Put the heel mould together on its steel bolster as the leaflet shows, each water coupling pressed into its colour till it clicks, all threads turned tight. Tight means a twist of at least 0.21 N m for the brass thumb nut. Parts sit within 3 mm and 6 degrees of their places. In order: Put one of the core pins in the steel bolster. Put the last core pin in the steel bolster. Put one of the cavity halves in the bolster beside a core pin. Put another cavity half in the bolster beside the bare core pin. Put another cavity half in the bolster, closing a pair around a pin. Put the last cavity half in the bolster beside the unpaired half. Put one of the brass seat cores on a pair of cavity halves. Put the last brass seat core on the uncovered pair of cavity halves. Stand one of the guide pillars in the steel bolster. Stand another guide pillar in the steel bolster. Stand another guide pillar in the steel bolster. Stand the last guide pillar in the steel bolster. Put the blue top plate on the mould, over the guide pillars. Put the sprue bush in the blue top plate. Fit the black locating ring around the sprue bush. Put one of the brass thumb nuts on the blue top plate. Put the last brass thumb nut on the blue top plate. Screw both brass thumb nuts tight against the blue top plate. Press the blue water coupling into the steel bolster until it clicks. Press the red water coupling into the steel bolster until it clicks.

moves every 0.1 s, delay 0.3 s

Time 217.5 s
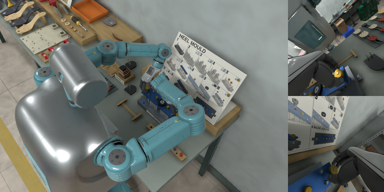C551 R541767433500600500594501466029t515524624i524567625m507568626e541698379 L503767478500600501557499582028t515474625i524430625m506431626e456706479

R500500500501442501500e515491451 L499500500499441499500e443492529
R500500500500442501500i499501500 L500499499499441499500
R501499500500448500500e506492464 L500499499499447499500
R501500500501457500500 L499500499499457498500
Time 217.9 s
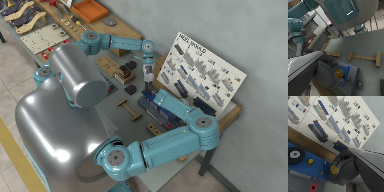C551 R541767433500600500587500550030t515524624i524569625m507570625e549692362 L503767478499600502475498597030t515476625i524431625m506431625e435705496

R501500500501463501500e500487487 L500500500499463498500e485471503
R501500500500467501500e497480498 L500500500499467499500
R502499500500472501500m500499500 L500499499499471500500i499499500
R502499501501475501500e498494502 L499499499499475500500e501481497
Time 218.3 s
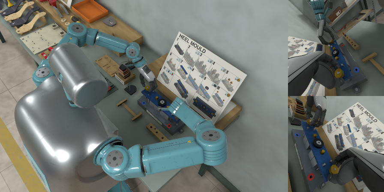C551 R541767432500600500533500594031t515524624i524569625m507570625e552688347 L503767478500600501417499556030t515476625i524431625m506431625e418699502

R501500501501476500500e504516495 L499500499499476500500e496501501
R500500501500476500500e507532490 L500501500500476500500e493515504
R500501500499472500500e506540492 L500500500500472500500e495523504
R500500499500466500500 L500500500500465500500
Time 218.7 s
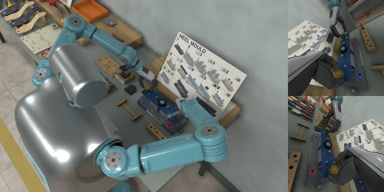C551 R541767433500600500493500600030t515524624i523569625m507569625e551682347 L503767478500600500402500519030t515476625i524431625m506431625e418686501

R500500499501461500500 L501499501500461499500
R500500500501454500500 L501500500501455499500
R500501501500447500500 L501501500500448500500e537508489
R500500501500443500500 L501500500500443500500
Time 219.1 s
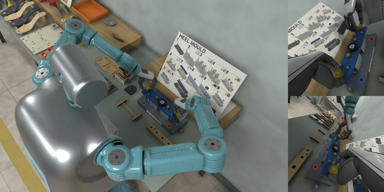C551 R541767433500600500451500587030t515524624i523569625m507569625e553697344 L502767477499600500403499474030t515476625i523431625m506431625e416694503

R500500501500441500500e480505559 L501500500500441500500e547508478
R499500500500441500500 L500500499501441500500
R500500501500441499500 L500500499501441501500e545508472
R500501501500441498500 L500501499500441501500e542495470
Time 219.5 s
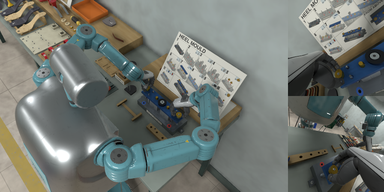C551 R542767433499600501404499529030t515524624i523569625m507569625e550706359 L503767478501600499448500415031t515476625i523431625m506431625e429698499

R500499501500441498500 L500500499500441501500e535494471
R501499500499456498500 L500499499500456501500e524498478
R501499500499479498500 L500500499500480501500
hold
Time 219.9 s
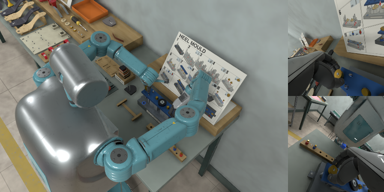C551 R541767433498600502416499446031t515524624i523569625m507569625e538707383 L503767478501600500531500405031t515476625i523431625m506431625e447700487

L500500500500500500500
hold
Rt500501500
Rt500504500i500497500m500497500 Lt500495500i500503500m500503500
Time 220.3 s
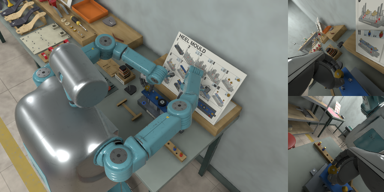C551 R541767433499600501435499424031t515524624i523569625m507569625e532706390 L503767477500600500557501418031t515476625i523431625m506431625e453700482

R500500500500501499500t500505500i500495500m500495500 L500501500500501500500t500494500i500505500m500504500
R500500500500502500500t500501500m500495500 L500501500500502500500t500494500m500504500
R500500500500503500500i500495500m500495500 L500500500500503500500t500499499i500505500m500505500
R500501500500503500500i500495500m500499500 L500500500500503500500t500495499i500501500m500501500
R500501500500503500500t500503500i500499500 L500500500500503500500t501490498i500504499m500503499
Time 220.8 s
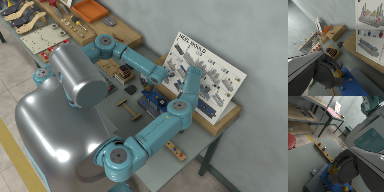C551 R541767433500600500435500424027t515525625i523567625m507567625e532706390 L503767477500600500556500417026t515474625i523433625m506433625e453700482

R501500500500508500500t501509498i500498499m500497499 L500500500500508500500t501484496i499506498m500504498
R501501500500527500500t502514497i499496498m500494498 L500501501500528500500t501484495m500506497
R500501500500547500500t502512497e526500469 L500500501500547500500t501483495i499508497m500507497e477484519
R500501500500557500500 L500500501500556500500i499508498
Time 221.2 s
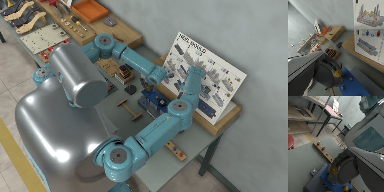C551 R541767433500600500431500427025t515524625i524564626m507564626e532706390 L503767477500600500553500415023t515473625i524434626m506435625e453700482

R500500500500559500500t501512497i499495499m499493497 L500500501500559500500m500506498e463482525
R501500499500559500500t501513497i499494499 L500500501500559500500i499507498
R501501499500558501500t502514496i499494498m499492497e524494440 L500500501500559500500
R501501500500559501500 L499500501499559500500
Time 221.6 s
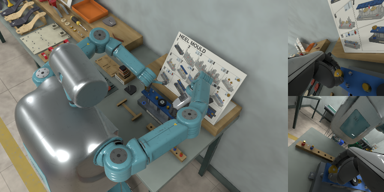C551 R541767433500600500403501476022t515527624i524564625m507564625e541706378 L503767477500600500498500400022t515472624i524435625m506435625e445695489

R500501499500557500500 L499500501500556500500e458491515
R500500499501548500500 L500500501500548500500
R500500499501539500500e503476479 L500500501500540500500
R500501499500535500500e500467492 L500500500499536500500e491484498
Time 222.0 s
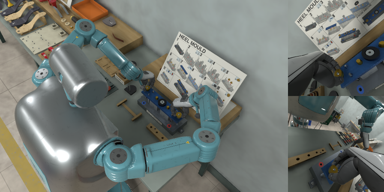C551 R541767433500600499419501558022t515528624i524564625m506564625e551704354 L503767477499600500423500436022t516472624i524435625m506435625e427690499

R500501499500531500500 L499500500499531500500e503477495
R500500499500526500500 L500500501500526500500t499485496i499509498
R500500499500523500500e498488501 L501500501500523500500e500502501
R500501499500523500500e501505495 L501500501500522500500e491523508
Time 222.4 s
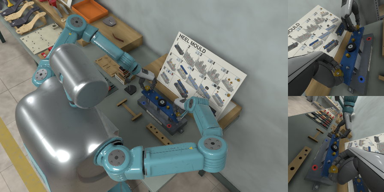C551 R541767433500600500468500595022t515528624i524564625m506564625e553694344 L503767477499600501400499494021t516471624i524434625m506435625e419685501

R500501499500523500500e503517493 L500500501500523500500e487536510
R500501499499528500500e503524496 L500500501500528500500
R500500499499535499500 L500500501500535500500
R500500499500541499500 L500500501500541500500
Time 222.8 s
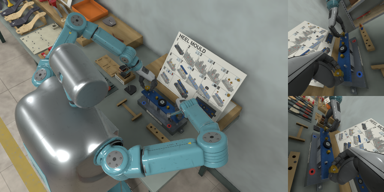C551 R541767433499600500503500600022t515528624i524564625m506565625e552688344 L503767477500600501404499529021t516471624i525435625m506435625e419685501

R500500500500548499500t501512497i499493498 L500500501500547500500
R500500500500554500500e493508540 L500500501500554501500
R500500500499558500500 L500501501500558501500
R500500499499559499500e485509550 L500501501500559501500
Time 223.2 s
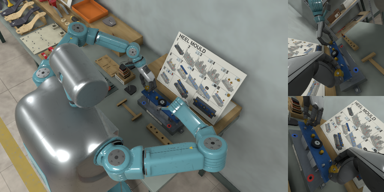C551 R541767433499600500549500587022t515528624i524564625m506565625e553696345 L503767478500600501429499570021t516471624i525435626m506435625e420699502

R499500499499559499500 L500501501500559501500
R499500500498558499500e478505546 L500500500501559501500e555501458
R499500500498558500500e475490546 L500500500501558501500
R499500500499557499500e476492538 L500500500501557501500
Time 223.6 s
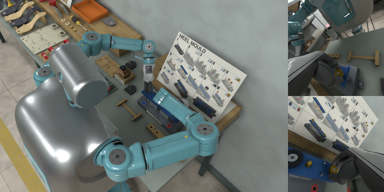C551 R541767433499600501597501523022t515527624i524564625m506564625e549700363 L503767478501600500502500600021t515471624i525434626m506435625e439706493

R499500500500539499500 L500500500501540501500
R499500500500516500500
hold
Rt500513497 Lt501486496i498509497
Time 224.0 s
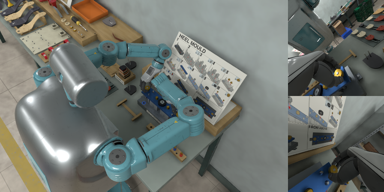C551 R541767433500600500582501442022t515527624i524564625m506564625e540700381 L503767478501600499576500565021t515471624i525435626m506434625e458706476

Rt500511497i499495499m500493497 Lt501488497i498508498m500506498
R499499500500498500500t500505499i500498500m500497499 Lt501495499i499503499m500503499
R499499500500497500500t500499500i500501500m500501500 L500500500500499500500t500501500i500499500m500499500
R499500500500497500500 L500500500500497500500
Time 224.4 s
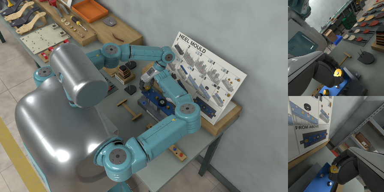C551 R541767433500600500572501431022t515527624i524564625m506564625e538701383 L503767478500600500585500553021t515471624i525435625m506434625e460706474

R500500500500495500500t500498500i500501500m500502500 L500500500500495500500t500501500i500498500m500498500
R500500500500478500500t500498500i500502500m500502500 L499500501500479500500t500502500i500498500m500498500
R500500500500457500500t500498500e515485479 L499500501500458500500t500503500i500497500m500497500e477500527
R500500500500445500500 L499500501500445500500m500498500
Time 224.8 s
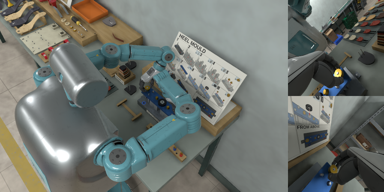C551 R541767433500600500574500433025t516526624i524566625m506566625e539701383 L503767478500600500583500555025t515473625i525433626m506433625e460706474

R500499500500442500500m500502500e520483462 L500500500500441500500t500502500m500499500
R500499499500442501500 L500499500500441499500m500501500
R500500499501442501500i500501500e518488453 L499499500499441499500m500501500e442494536
R500500500501442501500 L499499500499441499500i499501500
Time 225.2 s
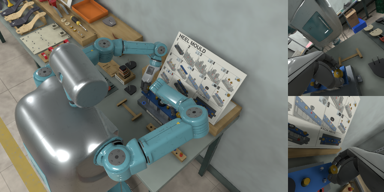C551 R541767433500600500599500490029t516524624i524568625m506568626e544696375 L503767478500600501536499593030t515475625i525430626m506430625e451707483

R500500500500442500500e511492454 L499499500499441499500e449485522
R501500500501449500500 L500499499499448499500
R501500500501458501500t499500500 L500499499499458499500
R501500500500463501500i500501500e499485489 L500500499500463499500e487471502
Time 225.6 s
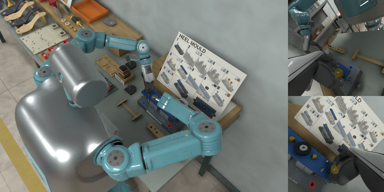C551 R541767433500600499573501568030t516524624i524568625m506569626e551691356 L503767478499600502453498588031t515476625i524430626m506431625e429704499

R502500500500467501500e495476501 L500500499500467499500e496464498
R501499500501472501500 L499499499499472499500
R502499501501476500500e499496501 L499500499499476499500e501482497
R501500501500477500500e504517494 L499500499499477500500e497501501
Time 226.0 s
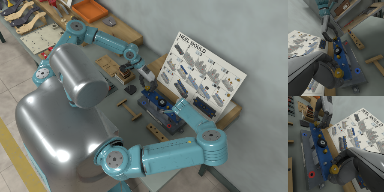C551 R541767432500600499519501598031t515524624i524569625m506570626e552687346 L503767478499600501410499544030t515476625i524431626m506431625e417695502

R500500501500477500500e507532490 L500500499499476500500e493516504
R500500500500473500500e506540491 L501500501500472500500e495524504
R500500499500466500500 L501500501501466500500
R500500499500461501500 L501500501501461499500
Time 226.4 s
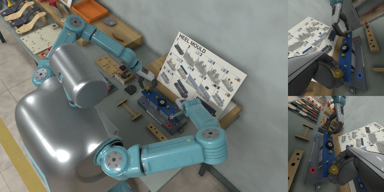C551 R541767433500600500484500599031t515524624i524569625m506570626e551685346 L502767477499600500401499510030t515476625i524431626m506431625e417687502

R500500500500454500500 L501500500500455499500
R500501501501447500500 L500500500500448500500e536508489
R500501501501442500500 L500500500500443500500
R500500500500441500500e480506559 L501500500500441500500e548508479
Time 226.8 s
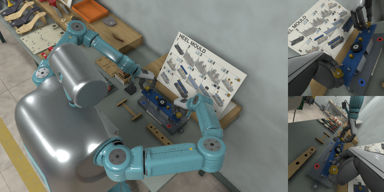C551 R541767433500600499438500579031t515524624i524569625m506570626e553700346 L503767478500600500408500460030t515476625i524431626m506431625e418696502

R500500500500441499500 L500501499500441500500
R500499501500441499500 L500500499501441501500e544508473
R500500501500441499500 L500501499500441502500e542495470
R500500501500441498500 L500500499500441501500e537494470
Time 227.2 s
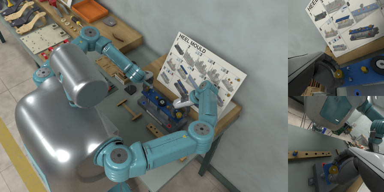C551 R541767433499600501400499507031t515524624i524569625m506570626e548707366 L503767478501600499468500405030t515476625i524431626m506431625e434700496

R501499500499456498500 L500499499501456500500
R501499500499479498500 L500500499500480500500e511500490
hold
Rt500501500 L500499499500500500500
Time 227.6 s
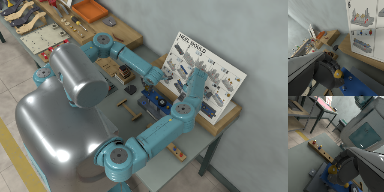C551 R541767433498600501428499431031t515524624i524569625m506570626e535707387 L503767478500600500549500413031t515476625i524431626m506431625e451700484

hold
Rm500499500 L500500500t501498500i500501500m500501500
Rt500505500i500495500m500494500 L500500501500501500500t501494500i500506500m500505500
R500500500500502499500 L500501500500502500500
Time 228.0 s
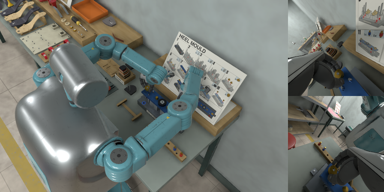C551 R541767433499600500435500424031t515524624i524569625m506570626e532707390 L503767477500600500557500418031t515476625i524431626m506431625e453700482

R500500500500503499500t501500500i500495500m500494500 L500501500500503500500t500494500i500506500m500505500
R500500500500503500500t500499500i500495500m500494500 L500500500500503500500t500498499i500502499m500501499
R500500500500503500500i500495500m500499499 L500500500500503500500t500492498i499504499m500503499
R501500500500503500500t500503500i500499500m500498499 L500501500500503500500t501487496i499507498m500505498
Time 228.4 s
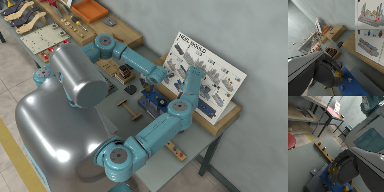C551 R541767433500600500434500425025t515525625i524565625m506565626e532707390 L503767477500600500556500417024t515473625i524434626m506434626e453700482

R501501501500517500500t501510498i499498499m500496498 L501500500500517500500t501484495i499509497m500507497
R501501501500539500500t501514497i499495498m500493497e518500478 L500500501500539500500
R500501500500553500500t501514497i498493498m499491497 L500500501500553500500
R500500500500558500500t501514496m499491496 L500500500500557500500t501484496i499508498m500506498e468483523
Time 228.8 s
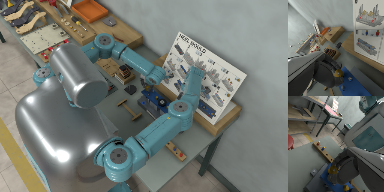C551 R541767433500600500429500429025t515525625i524563626m506564626e533707389 L503767477500600500550500413022t516472624i524435626m506435625e452700483

R501500500500559500500e533498442 L500500500500558500500
R501500500500559500500 L500500501500558500500
R501500499500559500500i499493498m500491497e521492441 L500500501500558500500e455491521
R501500499501559501500 L500500501500558501500
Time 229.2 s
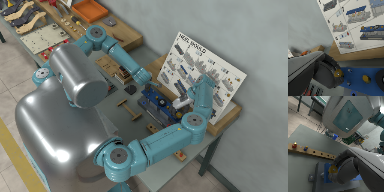C551 R541767433501600500400501498022t515527624i524563625m506564625e543707375 L503767477500600500477500403022t515472624i524435625m507436625e443694491

R501500499501553501500e509482457 L500500501500552500500e464492511
R500500499501543501500 L499500501499543500500
R500501499500537500500e501471486 L499500501499537500500
R501501499500533499500 L500501500499533500500e498480497
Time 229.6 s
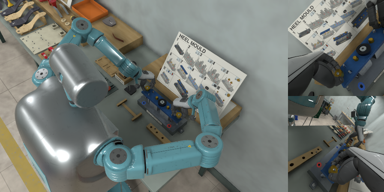C551 R541767433500600500432500573022t515527624i524563625m506564626e552704351 L503767477499600501412500453021t516472624i525435626m507435625e425690499

R500500499500529499500 L500500500499528500500
R500500498500525500500e497480502 L500500501500523500500e505488497
R500501498500523500500e499496498 L501500501500522500500e498511504
R500501499500522500500e502511495 L501500501500522500500e492529508
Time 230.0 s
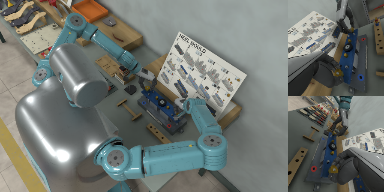C551 R541767433500600500478500598022t515527624i524563625m506564626e553692344 L503767477500600500400500505021t515471624i525435626m507435625e419684500

R500501499499524500500e503521494 L500500501500525500500e490540509
R500501498499532500500 L500500501500532500500
R500500499500539499500 L500500501500538500500
R500500499500544499500 L500500501501544500500
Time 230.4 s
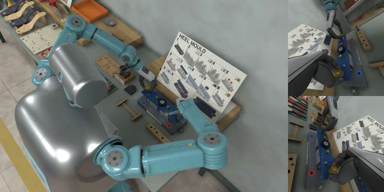C551 R541767433499600500512500599022t514527624i524563625m506564626e552689344 L503767478500600500407500537021t516471624i525435626m507435625e418687501

R500500499499551500500 L500500501501551500500t501486496i498510497
R500500499499556500500e491509544 L500501501501556500500e548514482
R500500499499558499500 L500501501500559500500
R499500499499559499500e483511550 L500500501501559501500
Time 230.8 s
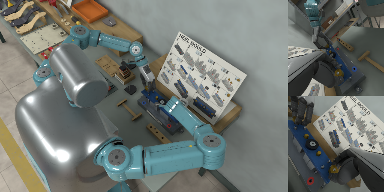C551 R541767433499600501564500577022t515527624i524563625m506564626e553697347 L503767478500600500442500582021t516471624i525434626m507435625e421702502

R499500499499559499500e480511547 L500501500501559501500
R498500499498558500500e477497545 L500500500501558500500
R499500500499558500500e475490543 L500500500501558500500
R498500500499549499500 L500500501502550500500
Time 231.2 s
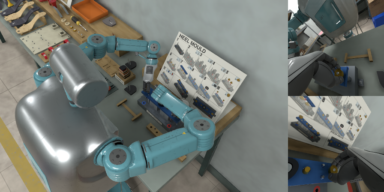C551 R541767433499600501600501502022t515527624i524563625m506564626e548701365 L503767478500600500524500597021t516471624i525434626m507435625e442707491

R498500500499528500500 L500500501502528501500
L500500501501509501500
hold
R499500500500499500500t500513497m499490496
